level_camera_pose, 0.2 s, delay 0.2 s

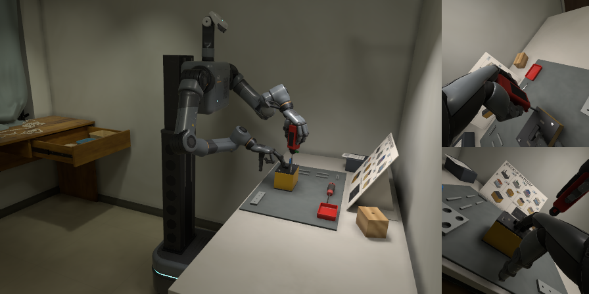R 263 523 1494, 33 93 -13, 86 -36 -37, 96, tips 17 -13 122, 29 102 124, 6 107 125, -13 40 66. L 331 360 1393, 2 100 0, -68 2 73, 36, tips 13 -21 123, 26 -72 125, 6 -74 125, -14 -67 121. Base. Camera 613, 1 28 96, 100 -3 0
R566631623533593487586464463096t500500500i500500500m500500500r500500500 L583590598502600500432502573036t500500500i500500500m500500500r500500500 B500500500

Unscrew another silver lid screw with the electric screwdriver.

R565634623528595489588470463085i499489502m500484502 L583588599501600501432501573021t506467489i498520495m500512497
